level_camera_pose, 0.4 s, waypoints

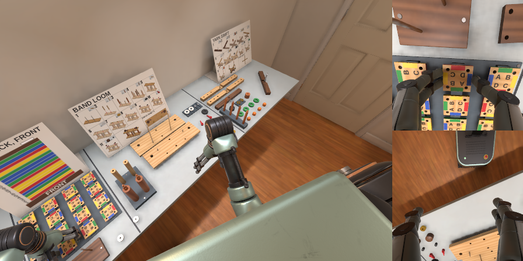R 71 652 324, 0 100 0, -92 0 -38, 126, tips 0 -75 146, 12 74 147, -12 74 147. L -485 769 39, 0 100 0, -71 0 -70, 51, tips 0 34 146, 12 -34 147, -12 -34 147. Base. Camera 787, 0 80 60, 100 0 0
R518663331500600500408500462126t500500500i500500500m500500500 L379692260500600500429500430051t500500500i500500500m500500500 B500500500

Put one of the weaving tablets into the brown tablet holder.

L379691260500600500429500430036t500495499i500504499m500504499
